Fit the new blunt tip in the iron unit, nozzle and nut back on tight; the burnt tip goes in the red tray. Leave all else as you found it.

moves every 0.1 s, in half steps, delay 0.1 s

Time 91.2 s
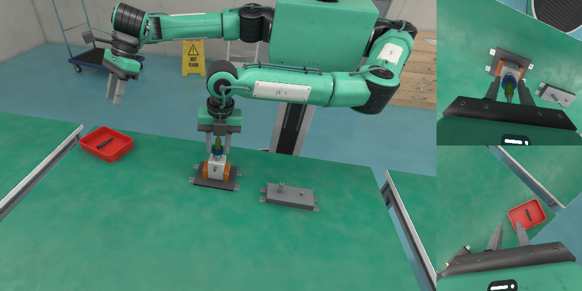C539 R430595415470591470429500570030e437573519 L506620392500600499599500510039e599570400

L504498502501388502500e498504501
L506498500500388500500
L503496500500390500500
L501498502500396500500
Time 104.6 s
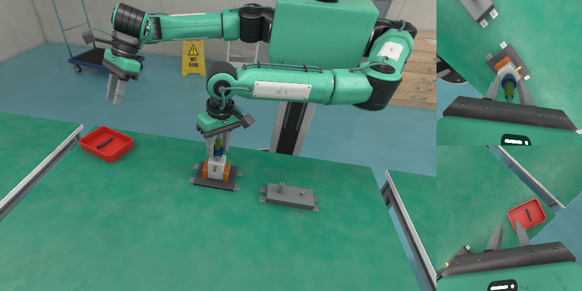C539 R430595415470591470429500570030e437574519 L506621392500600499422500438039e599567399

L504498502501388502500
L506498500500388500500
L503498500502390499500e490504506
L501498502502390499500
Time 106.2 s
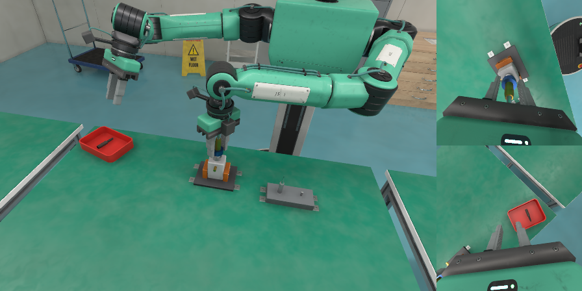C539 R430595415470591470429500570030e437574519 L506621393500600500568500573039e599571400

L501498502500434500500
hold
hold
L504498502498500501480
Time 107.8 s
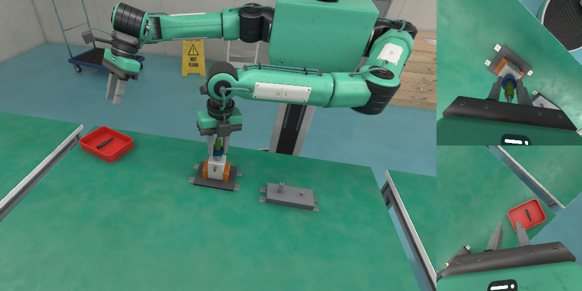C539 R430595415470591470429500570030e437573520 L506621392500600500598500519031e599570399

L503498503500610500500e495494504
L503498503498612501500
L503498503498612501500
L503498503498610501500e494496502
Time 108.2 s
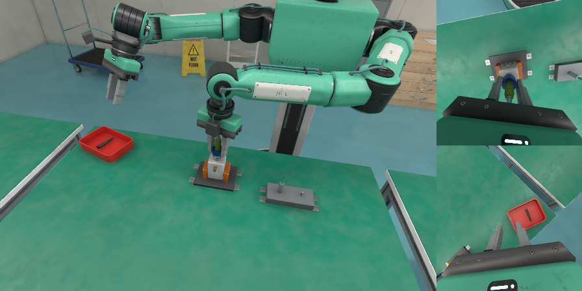C539 R430595415470591470429500570030e437574519 L506621392500600500581500442031e599569399

L503498503500610500500
L503498503499610498500
L503498503497610500500e493496504
L503498503498612501500
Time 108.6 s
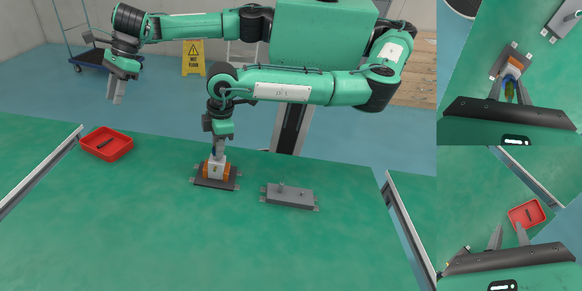C539 R430595415470591470429500570030e437573519 L506621392500600500514500401031e599569399

L503498503498612501500
L503498503498610501500e497498503
L503498503498610501500
L503498503498612501500
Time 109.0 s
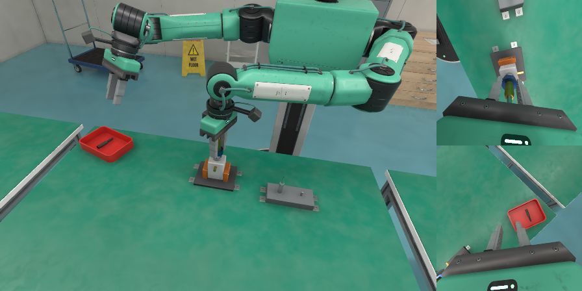C539 R430595415470591470429500570030e437573519 L506621392500600500437500422031e599568399

L503498503498612501500e494494502
L503498503498610501500
L503498503498610501500
L503498503498610501500
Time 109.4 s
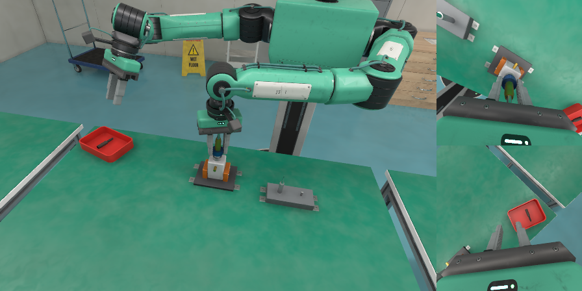C539 R430595415470591470429500570030e437574520 L506621392501600500400501492031e599567399

L503498503498612501500e494500502
L503498503501606502500
L503498503501584502500
L503498503500558500500
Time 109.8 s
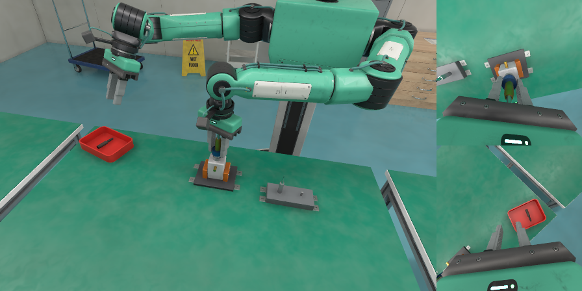C539 R430595415470591470429500570030e437573520 L506621392500600500425501566031e599567399

L503498503500544500500
L503498503501542502500e494496502
L503498503501544502500
L503498503500540500500
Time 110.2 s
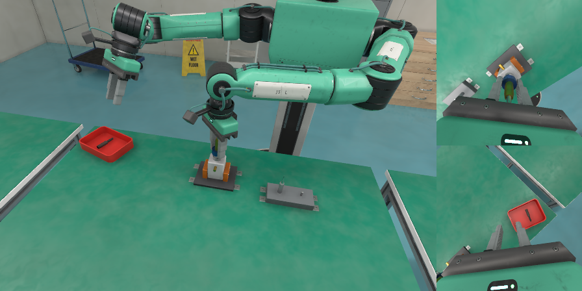C539 R430595415470591470429500570030e437573520 L506621392500600500455500589031e599566399

L503498503500526500500
hold
hold
L503498503500502500519
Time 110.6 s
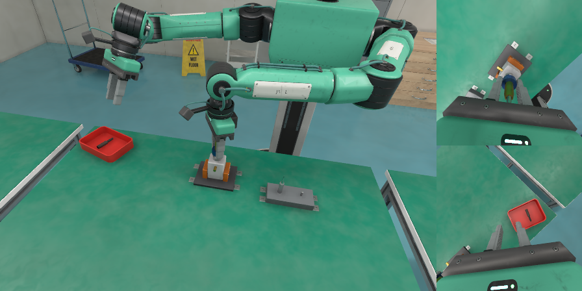C539 R430595415470591470429500570030e437573520 L506621392500600500472500596031e599566399

hold
L503498500
hold
L503496500
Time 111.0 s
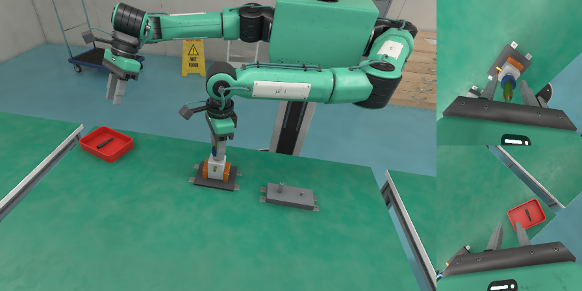C539 R430595415470591470429500570030e437573520 L506621393501600500473500596050e599566400

L503488500500496503500
L501476502500494506500
L501458502498488510500
L501438502496482514500
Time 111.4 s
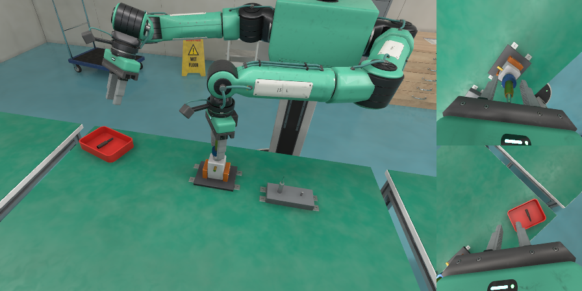C539 R430595415470591470429500570030e437573520 L506619392499600500471500596050e600565399

L500418500496478517500
L501410502494474518500e522458489
L513414510496472520500e535456483
L531424521496472520500
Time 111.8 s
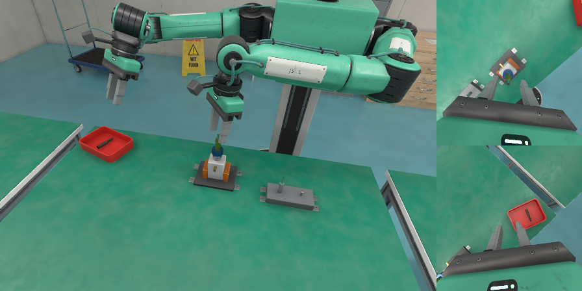C539 R430595415470591470429500570030e437573520 L505604392488599495456499590050e605559396

L553440531496472520500
L568452539496474520500
L575460544496474520500
L572460544496472520500
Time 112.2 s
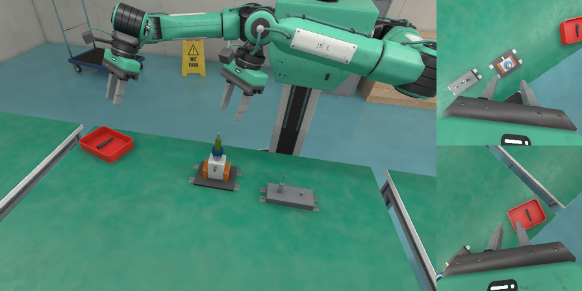C539 R430595415470591470429500570030e437573520 L515591398475596488440494579050e619553390

L564464540496476517500
L554472532498480513500
L540482521499486508500
L526488515500492506500
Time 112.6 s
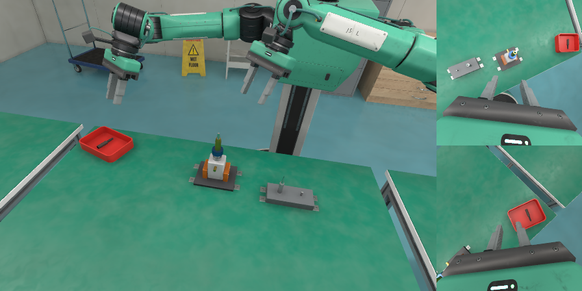C539 R430595415470591470429500570030e437573520 L528583406465592479427488568050e633550386

L512494508
hold
hold
hold
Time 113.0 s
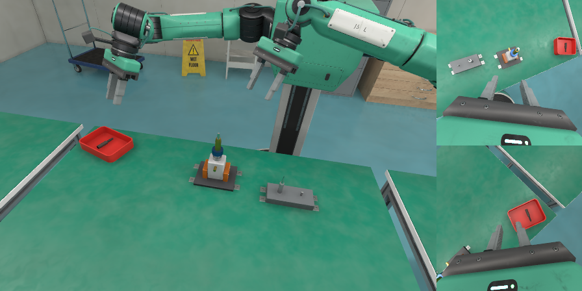C539 R430595415470591470429500570030e437573520 L531582408464591478425486565050e635549385

hold
hold
hold
hold
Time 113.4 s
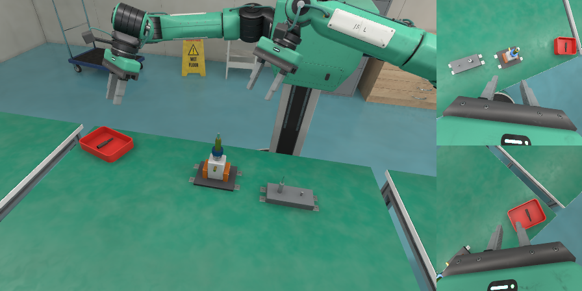C539 R430595415470591470429500570030e437573520 L531582408464591478425486565050e635549385

hold
hold
hold
hold
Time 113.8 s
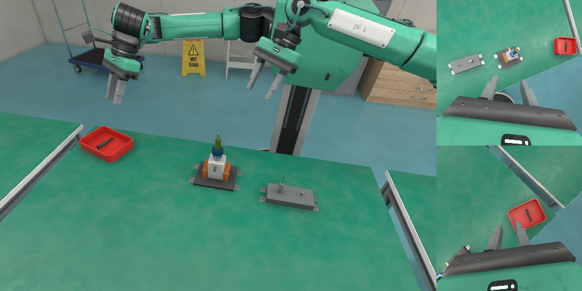C539 R430595415470591470429500570030e437573520 L531582408464591478425486565050e635549385

done
